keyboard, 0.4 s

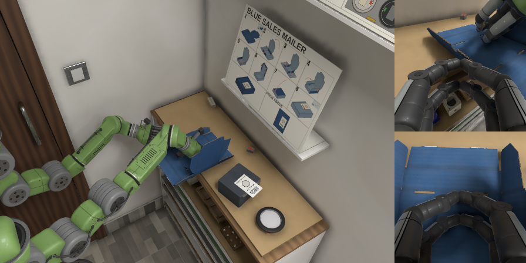R 18 1154 966, 47 82 34, 58 0 -81, 0, tips 19 -7 143, 18 3 143, -18 4 140, -18 -6 140. L -119 1159 1043, 95 31 -9, -9 0 -100, 0, tips 18 5 146, 18 -7 146, -18 -7 146, -18 6 146. Base. Camera 2050, 0 73 69, 100 0 0

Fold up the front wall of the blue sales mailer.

R> a1 w1 thumb 0 -19 13 index 0 24 22 middle 0 22 20 ring 0 -22 20 L> d25 r24 s5 i1 e6 j10 thumb 0 1 -1 index 0 -1 0
